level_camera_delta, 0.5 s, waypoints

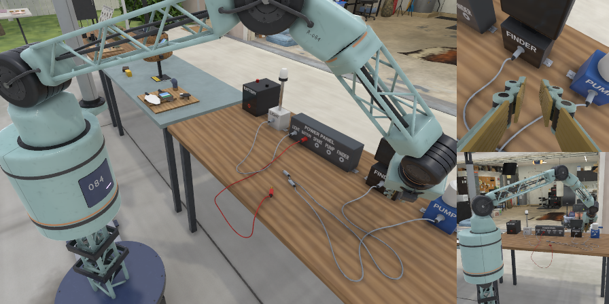R 538 630 668, 31 80 52, 87 -2 -48, 26. Base. Camera 742, 0 57 82, 100 0 0

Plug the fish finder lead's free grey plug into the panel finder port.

R337504615499451503500 B500500500
